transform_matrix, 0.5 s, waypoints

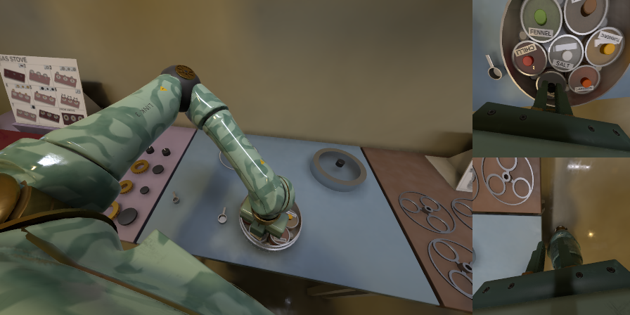R 345 -402 182, -1 0 -100, -82 -57 1, 25. L 306 64 60, 0 1 -100, 0 -100 -1, 15. Base. Camera 128 40 554, 59 34 -73, 50 -87 0
right matrix: 0.575 -0.818 -0.006 0.345 -0.818 -0.575 -0.002 -0.402 -0.002 0.006 -1.000 0.182; gripper: 0.025
left matrix: 1.000 0.000 0.003 0.306 0.000 -1.000 0.006 0.064 0.003 -0.006 -1.000 0.060; gripper: 0.015
base: 0.000 0.000 0.000

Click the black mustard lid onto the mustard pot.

right matrix: 0.574 -0.819 -0.004 0.344 -0.819 -0.574 -0.001 -0.402 -0.002 0.004 -1.000 0.182
left matrix: 1.000 0.000 0.002 0.306 0.000 -1.000 0.005 0.064 0.002 -0.005 -1.000 0.061; gripper: 0.000
